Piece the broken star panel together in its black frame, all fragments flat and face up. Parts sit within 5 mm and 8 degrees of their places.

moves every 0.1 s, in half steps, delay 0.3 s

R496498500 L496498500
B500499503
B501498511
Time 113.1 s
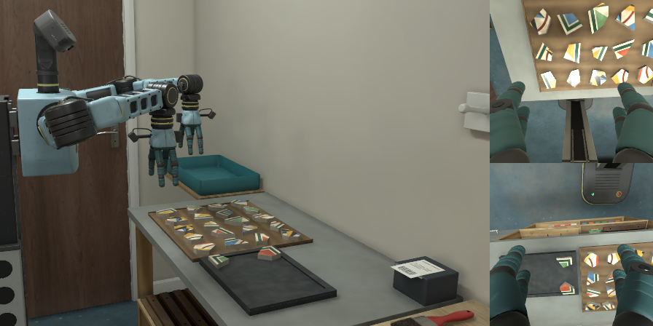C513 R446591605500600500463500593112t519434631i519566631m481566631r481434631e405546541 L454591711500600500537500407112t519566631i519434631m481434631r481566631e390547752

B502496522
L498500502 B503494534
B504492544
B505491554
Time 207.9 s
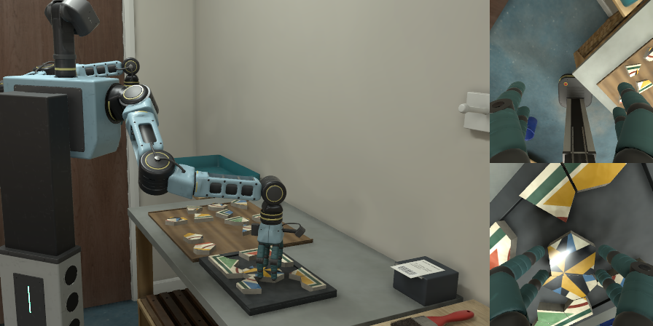C513 R520651590500600500479500402066t518459630i519541631m481541631r481460631e444584586 L392580768500600500594500467112t519566631i519434631m481434631r481566631e319535747

R498490498
R492486503500494500500e492506501
R483484512500486500500e482514504
R466484532500470500500e468518502
R442488553500452500500e451516498
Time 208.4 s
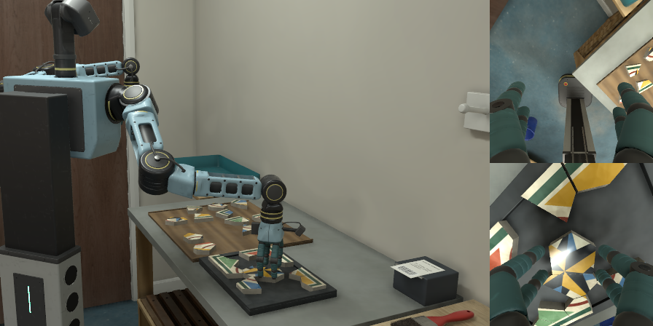C513 R520650590500600500479500402066t518459631i519541631m481541631r481460631e444584586 L392580768500600500594500467112t519566631i519434631m481434631r481566631e319535747

R421492578500438500500e434524502
R400496594500428500500e425520499
R390498608502422500500e425510497
R385500614502420502500e426514503
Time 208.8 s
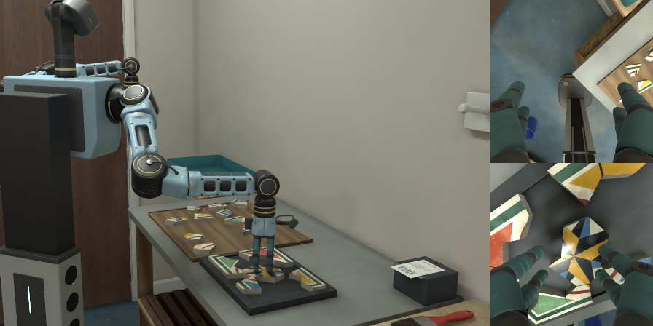C513 R514648596500600500498500400066t518459631i519541631m481541631r481460631e439586586 L392579768500600500594500467112t519566631i519434631m481434631r481566631e319535747

R383500615502418502500e434510506
R383500617502418502500e446502502
R388500610502420502500e463490494
R397502601502424502500e481484490
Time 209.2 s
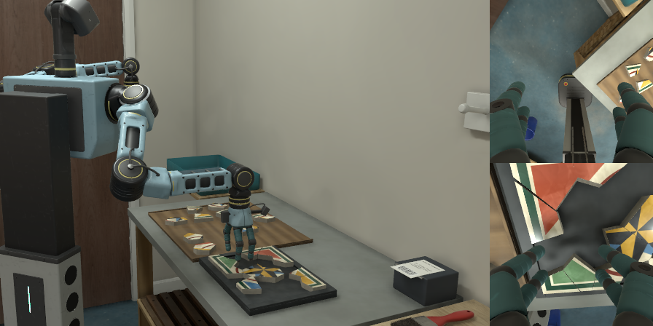C513 R496648614501600499542499409066t518459631i519541631m481541631r481460631e426589586 L392580768500600500594500467112t519566631i519434631m481434631r481566631e319535747

R415506581502434502500e495486491
R438506558502450502500e503490494
R462506535502468502500
R480502516
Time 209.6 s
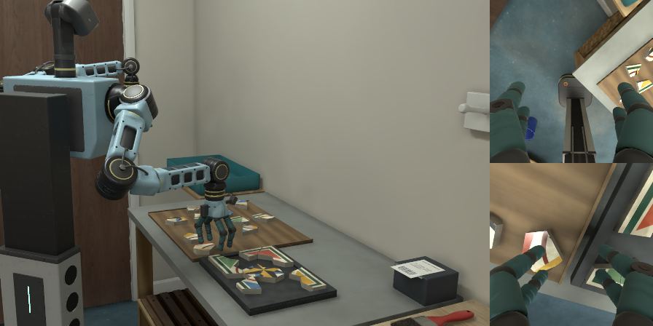C513 R478648633501600499578499437066t518459631i519541631m481541631r481460631e418588585 L392580768500600500594500467112t519566631i519434631m481434631r481566631e319535747

R493502505500494502500
R496500500
hold
hold
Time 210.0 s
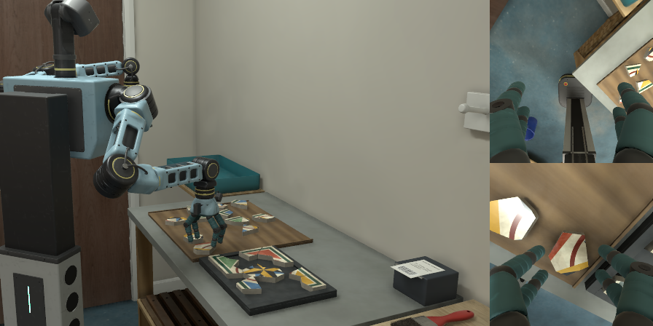C513 R472649639501600500588499452066t518459631i519541631m481541631r481460631e418587584 L392579768500600500594500467112t519566631i519434631m481434631r481566631e319535747

R498512498
R498526498500498500500
R498532500
R500526500
R498516498
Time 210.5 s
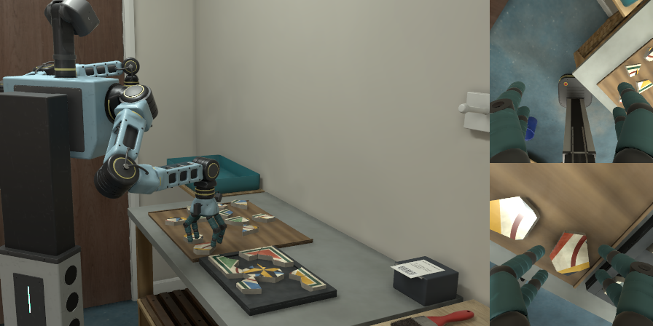C513 R472649639500600500588500453066t518459631i519541631m481541631r481460631e419587584 L392580768500600500594500467112t519566631i519434631m481434631r481566631e319535747

R498506498
hold
hold
Rt500505500i500494500m500494500r500506500
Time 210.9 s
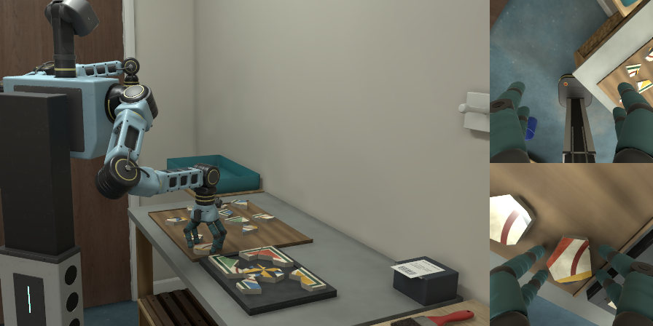C513 R472654639500600500589500454066t518459631i519541631m481541631r481460631e419588585 L392580768500600500594500467112t519566631i519434631m481434631r481566631e319535747

Rt500511500i500488500m500488500r500512500
Rt500511500i500488500m500488500r500512500
Rt500501500i500498500m500498500r500502500
Rt500500499i500497499m500495499r500505499
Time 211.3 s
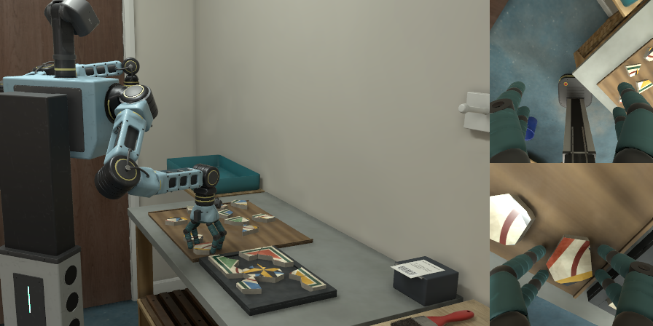C513 R472654639500600500589500454061t518462631i519539631m481539631r481462631e419588585 L392580768500600500594500467112t519566631i519434631m481434631r481566631e319535747

Rt500504498i500492498m500488498r500512498
Rt500509498i500486497m500483497r500517497
hold
R498496498
R498480498t500505499r500517496
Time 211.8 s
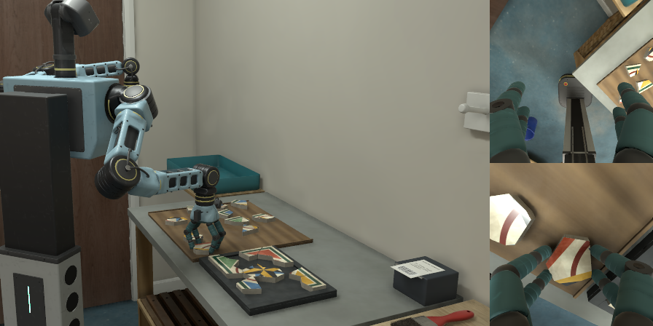C513 R472654639500600500589500454045t518469631i519530631m481534631r481466631e419588585 L392580768500600500594500467112t519566631i519434631m481434631r481566631e319535747

R502464496500502500500
R513456490500508500500e500498500
R532460480502520500500m500484497
R564470458500538500500
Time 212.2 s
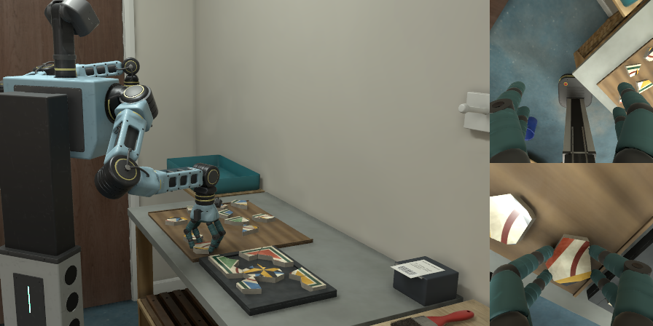C513 R472653639500600500589500454042t518471630i519529630m481533631r481467631e419587585 L392580768500600500594500467112t519566631i519434631m481434631r481566631e319535747

R597480438500556500500
R628490420500568500500e553528522
R642498411500576498500e568530528
R642504409500576498500e578526531
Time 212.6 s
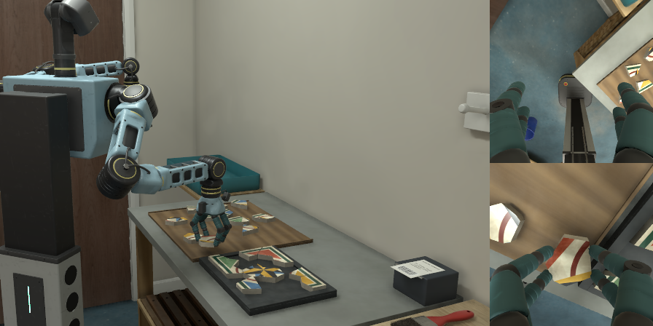C513 R479647635500600500581500442042t518471630i519529630m481533631r481467631e420587585 L392580768500600500594500467112t519566631i519434631m481434631r481566631e319535747

R631508416498574498500e580518529
R601508436498558498500e567510524
R569506456498542498500e549506518
R535504476
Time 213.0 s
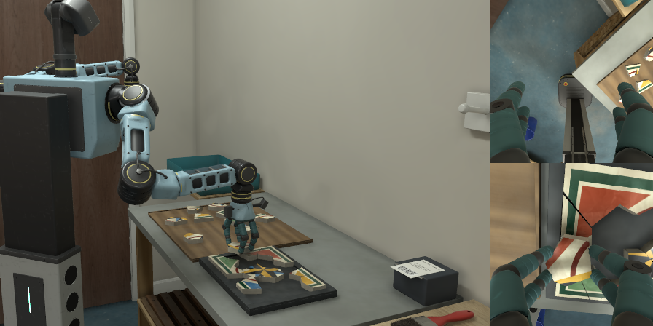C513 R502647620499600501550501413042t518471630i519529630m481533631r481467631e430592589 L392580768500600500594500467112t519566631i519434631m481434631r481566631e319535747

R515500488498510496500
hold
hold
hold
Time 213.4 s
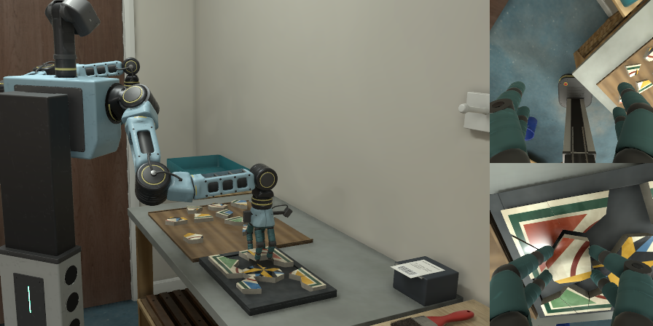C513 R514648613499600501528501404042t518471630i519529630m481533631r481467631e440593592 L392580768500600500594500467112t519566631i519434631m481434631r481566631e319535747

R498504498500498500500
R498508498500496500500
R498510498
R498508500
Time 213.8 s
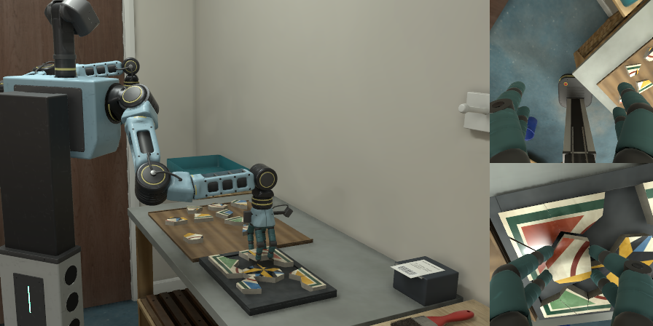C513 R514648613500600500527500404042t518471630i519529630m481533631r481467631e440593593 L392579768500600500594500467112t519566631i519434631m481434631r481566631e319535747

R498506502
R498504504
R498502504
hold
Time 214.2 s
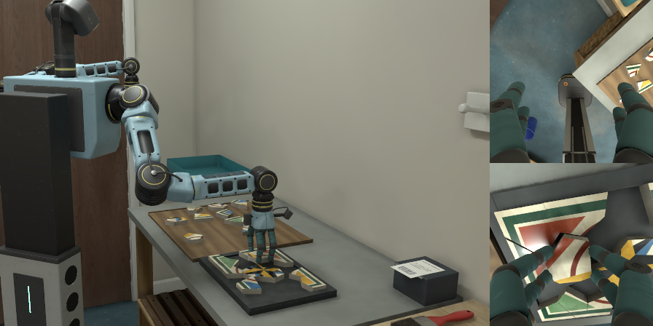C513 R514650613500600500529500404042t518471630i519529630m481533631r481467631e440593593 L392580768500600500594500467112t519566631i519434631m481434631r481566631e319535747

hold
Rr500516497
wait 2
Rt500502500i500495499m500492499r500508499
Rt500501500i500501500m500501500r500501500
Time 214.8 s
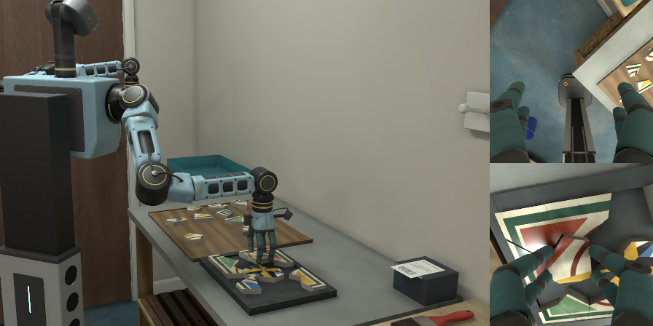C513 R515650614500600500529500404042t518471630i519529630m481533631r481467631e441594593 L392580768500600500594500467112t519566631i519434631m481434631r481566631e319535747

Rt500498500i500502500m500502500r500498500
Rt500496500i500504500m500504500r500496500
Rt500488500i500511500m500509500r500490500
hold
Rm500504500r500496500
Rt500497501
Ri500502501
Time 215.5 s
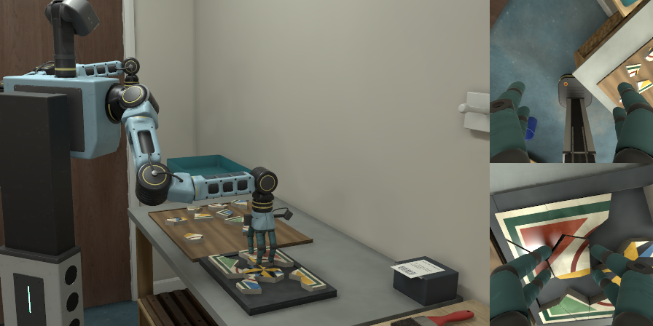C513 R515650614500600500529500404051t518466630i519533630m481538631r481462631e441594593 L392580768500600500594500467112t519566631i519434631m481434631r481566631e319535747

hold
R498496498
R498494498
R496490504500504500500
R494486517500514500500
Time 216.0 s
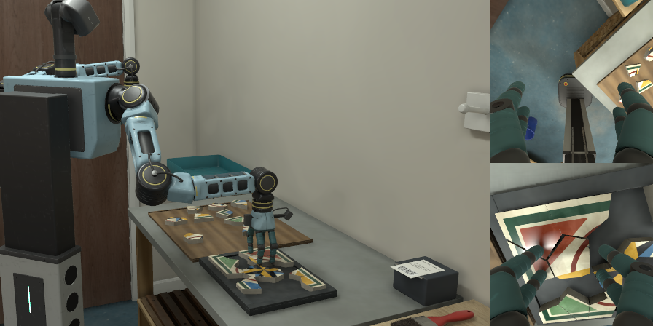C513 R515650614500600500529500404068t518458631i519542631m481542631r481458631e441594593 L392580768500600500594500467112t519566631i519434631m481434631r481566631e319535747

R487484540500532500500
R479488565500554500500e500514516
R471492594500570500500e506512515
R464496621502580500500e516508516
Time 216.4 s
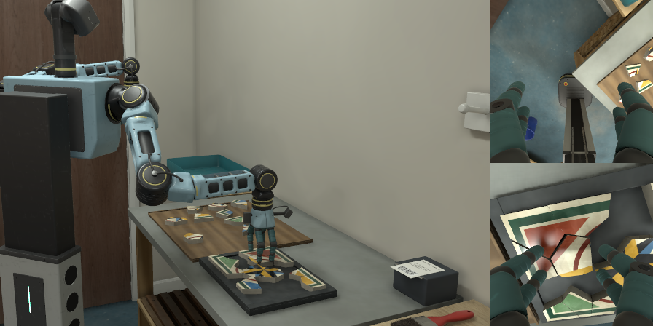C513 R514649615500600500525500403068t518458631i519542631m481542631r481458631e441594593 L392579768500600500594500467112t519566631i519434631m481434631r481566631e319535747

R460496638502584500500e530502515
R459496644502586500500e541500521
R457498646502588500500e555496524
R455498646502588502500e563498537
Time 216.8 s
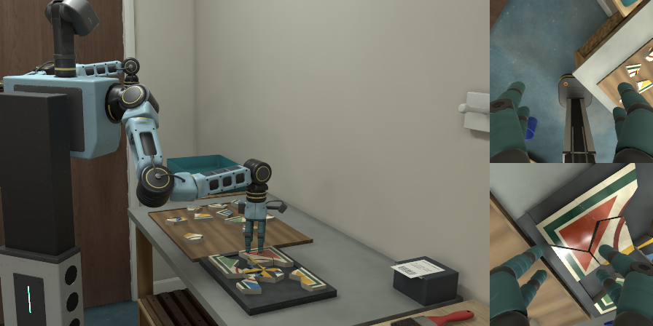C513 R510648632500600499485499401068t518458631i519542631m481542631r481458631e441596596 L392580768500600500594500467112t519566631i519434631m481434631r481566631e319535747

R455500646502588502500e566502549
R455498648502586502500e566506565
R457498648502586500500e571500574
R457496648502586500500e572498584
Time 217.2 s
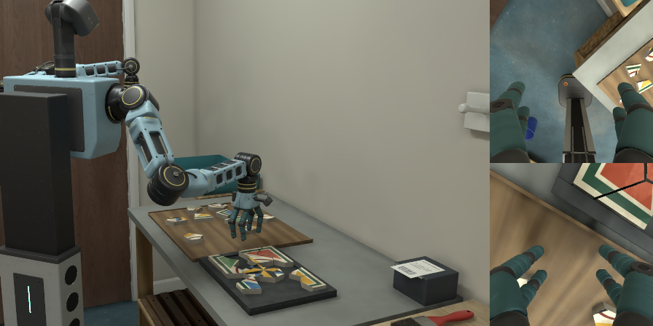C513 R503648657500600499438500421068t518458631i519542631m481542631r481458631e449596600 L392580768500600500594500467112t519566631i519434631m481434631r481566631e319535747

R457498646502586500500e566498595
R457498646502586502500e555502606
R457498646502588502500e542504618
R457496646502588502500e529506625
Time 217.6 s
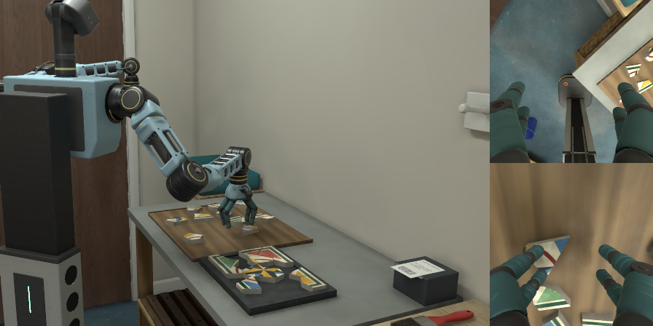C513 R496648682501600499408500461068t518458631i519542631m481542631r481458631e461596611 L392580768500600500594500467112t519566631i519434631m481434631r481566631e319535747

R458498638502586500500e521500624
R462500625502584500500e507498614
R472502600502572500500e503494592
R480504571502556500500e498496569
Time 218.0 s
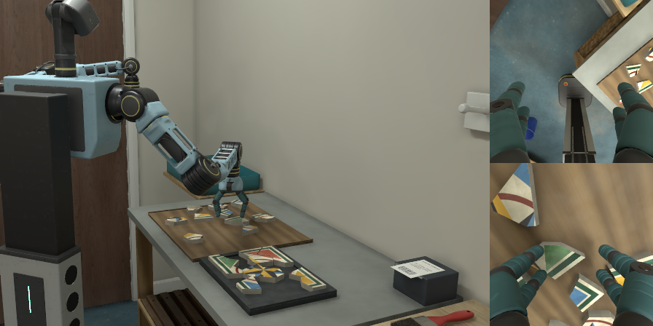C513 R489648707500600499401500511068t518458631i519542631m481542631r481458631e469597630 L392580768500600500594500467112t519566631i519434631m481434631r481566631e319535747

R487502542502536500500
hold
hold
R498498500502502500500
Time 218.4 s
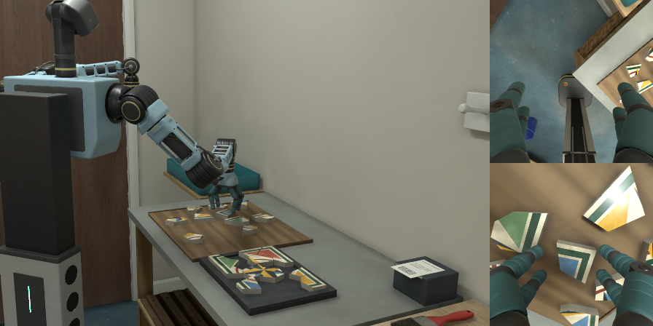C513 R485649723500600499413501549068t518458631i519542631m481542631r481458631e470596647 L392580768500600500594500467112t519566631i519434631m481434631r481566631e319535747

hold
hold
R498514498
R500526498
R500532496
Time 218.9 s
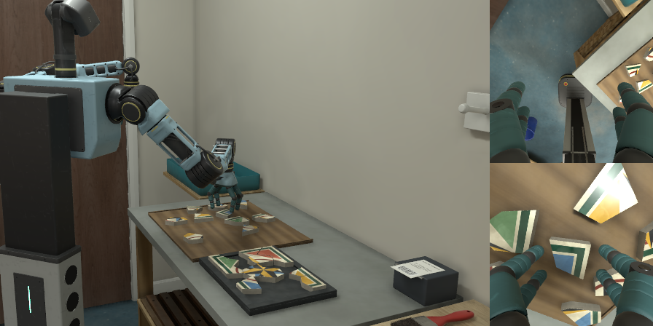C513 R484649725500600500416500554068t518458631i519542631m481542631r481458631e470596649 L392579768500600500594500467112t519566631i519434631m481434631r481566631e319535747

R498526496
hold
R498506498
hold
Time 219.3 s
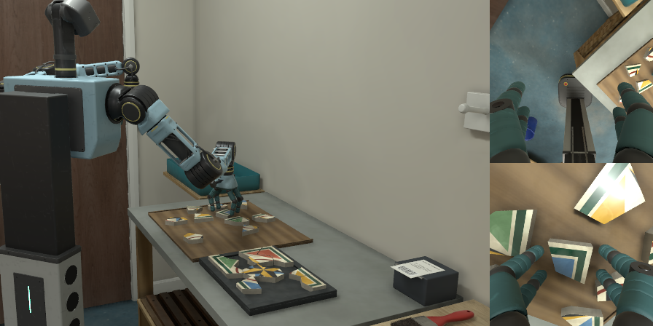C513 R485652725500600500416500554068t518458631i519542631m481542631r481458631e469597649 L392580768500600500594500467112t519566631i519434631m481434631r481566631e319535747

hold
hold
Rt500505500i500495500m500494500r500506500
Rt500511500i500489500m500488500r500512500
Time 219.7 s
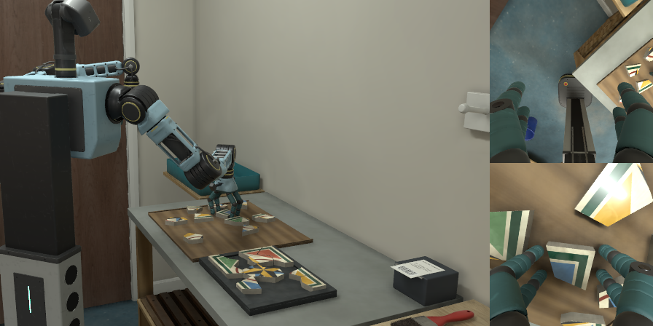C513 R485654725500600500416500554068t518458631i519542631m481542631r481458631e469597649 L392580768500600500594500467112t519566631i519434631m481434631r481566631e319535747

Rt500511500i500489500m500488500r500512500
Ri500493500m500494500r500506500
Rt500502499i500494499m500497499r500504499
Rt500506498i500487497m500491498r500508498
R498496498t500510498i500482497m500487497r500513497
